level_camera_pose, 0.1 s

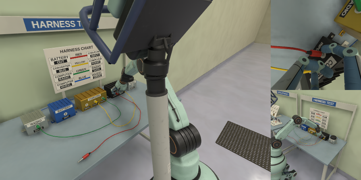R -140 589 1052, -36 88 32, -65 -48 59, 36, tips 0 28 102, 23 9 139, -23 8 139. Base. Camera 638, 1 46 89, 100 -2 0
R465647513464588532435452559036t500500500i500500500m500500500 B500500500

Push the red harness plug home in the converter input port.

R465647513464588532435452559037i498502505m501503505
